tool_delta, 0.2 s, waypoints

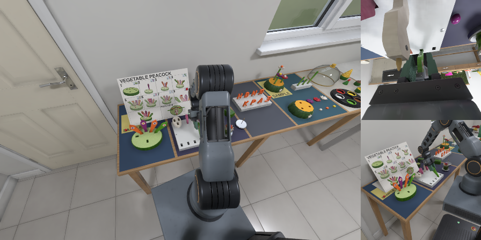R 108 650 472, 14 85 -51, 96 0 27, 26. Base. Head -24 52. Camera 1496, 0 78 62, 100 0 0

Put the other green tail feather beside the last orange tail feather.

R500500505500500500481 B500500500 E501500
